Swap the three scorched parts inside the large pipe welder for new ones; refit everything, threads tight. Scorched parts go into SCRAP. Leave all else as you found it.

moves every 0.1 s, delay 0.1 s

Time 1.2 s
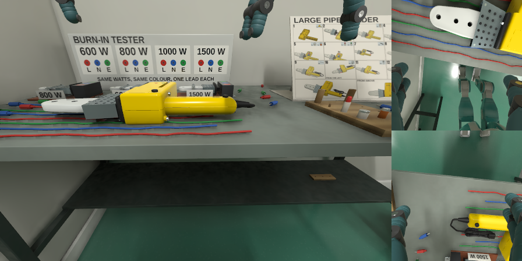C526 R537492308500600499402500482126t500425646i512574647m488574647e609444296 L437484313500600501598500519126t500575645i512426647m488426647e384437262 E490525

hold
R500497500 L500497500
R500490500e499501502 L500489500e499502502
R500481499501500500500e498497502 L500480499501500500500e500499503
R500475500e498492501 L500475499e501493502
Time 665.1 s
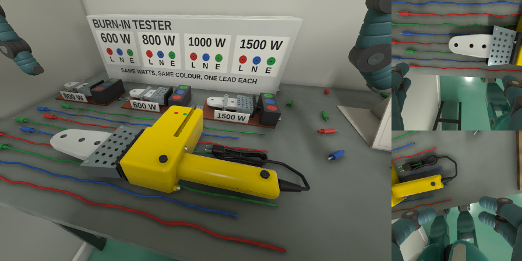C540 R543510271498600502592503460071t500456642i512544644m488544645e597409238 L432509298493600504597508476126t500575646i512426647m488426647e371441262 E514540

Rt500476503i500523502m500523502
Rt500483499i500516499m500516499 L500501500500500501500
Rt500491499
L500500500
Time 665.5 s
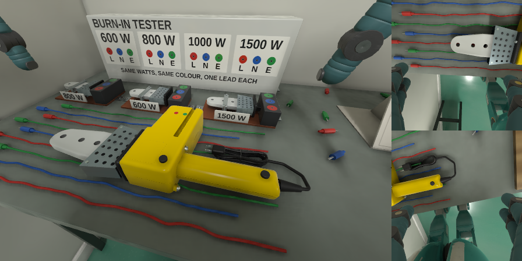C540 R543510271498600502592503460126t500427646i512571647m488572647e597409238 L432509298492600504597508476126t500575646i512426647m488426647e371441262 E514540

Ri500502500
Rm500501500
R500500500 L500500500
R500499501 L500499501
hold
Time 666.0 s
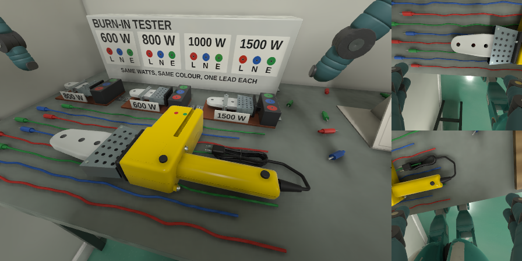C540 R543510271498600502592503460126t500424645i512574646m488574646e597409238 L432509298492600504597508476126t500575646i512426647m488426647e371441262 E514540

L500500500
hold
hold
hold
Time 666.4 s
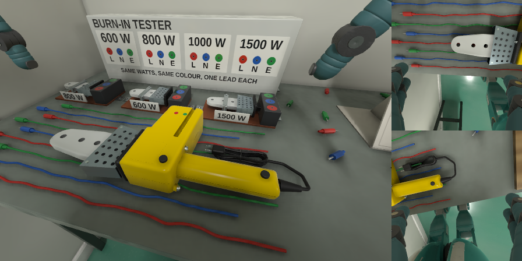C540 R543509272498600502592503460126t500424645i512574647m488574646e597409238 L432508298492600504597508476126t500575646i512426647m488426647e371441262 E514540

hold
hold
hold
hold
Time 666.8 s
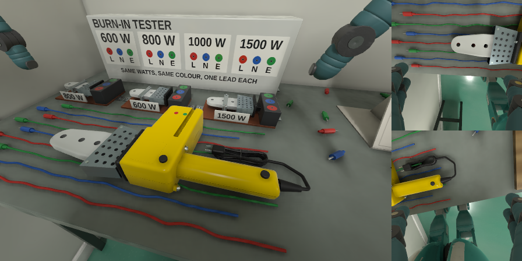C540 R543509272498600502592503460126t500424645i512574647m488574646e597409238 L432508298492600504597508476126t500575646i512426647m488426647e371441262 E514540

done
